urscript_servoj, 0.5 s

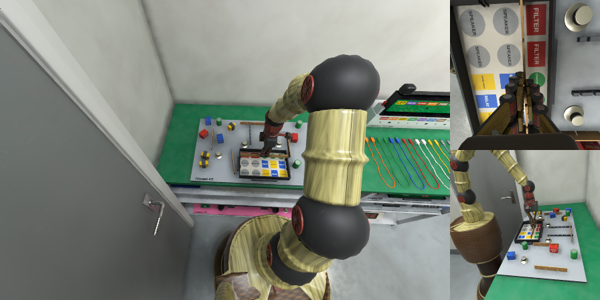R joints 13 11 33 104 -2 32 -89, 501 -111 927, -2 -2 -100, 98 -21 -1, 2. Torso joints 254. Base. Camera 46 179 1732, 53 -9 -84, -16 -99 0
servoj([0.2215, 0.1981, 0.5729, 1.8149, -0.0366, 0.5640, -1.5511])
rq_move(251)
set_torso([0.254])
set_base([0.000, 0.000, 0.0000])

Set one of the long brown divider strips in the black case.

servoj([0.2312, 0.2168, 0.5841, 1.8077, -0.0125, 0.5421, -1.5801])
rq_move(255)
set_base([0.000, 0.000, 0.0001])
